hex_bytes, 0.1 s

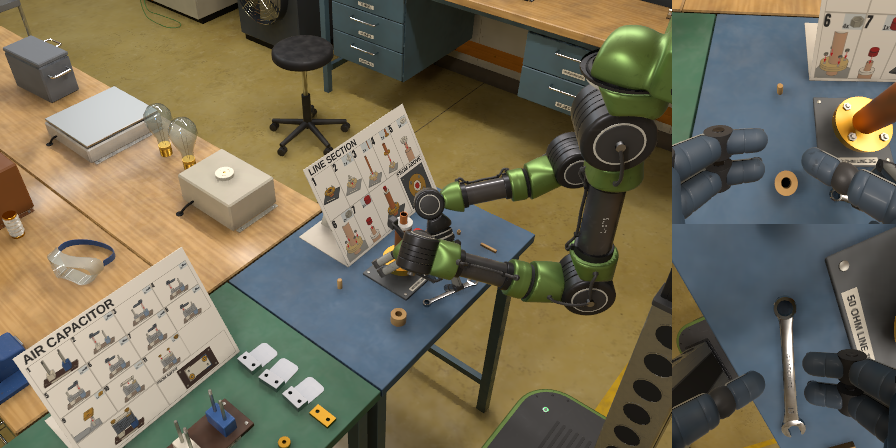R 225 1267 1189, 1 100 0, -51 1 86, 26, tips 0 -22 130, 12 21 131, -12 21 131. L 81 1114 1129, -45 76 47, 73 1 68, 23, tips 0 21 129, 12 -20 131, -12 -20 130. Base. Camera 2200, -2 66 75, 100 4 0

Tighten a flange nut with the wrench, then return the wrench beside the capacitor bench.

7AD8088407FE80B80ECB4800800800800800800800800800800800800800800800D08800800800800800800800800800800800800
